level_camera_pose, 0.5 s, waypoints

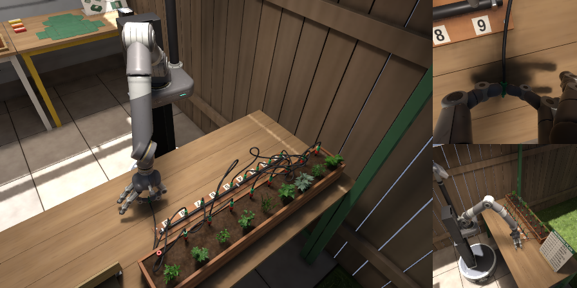R -249 1019 669, -4 99 -13, -93 -9 -35, 5, tips 0 -17 158, 30 113 166, 0 11 160, -30 115 165. Base. Camera 1873, 3 70 71, 100 -4 0
R438755417496599487407491465005t500500500i500500500m500500500r500500500 B500500500

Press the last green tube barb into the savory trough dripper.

R437743413498592460407484466000t500508495i500496503m500487493r500495504
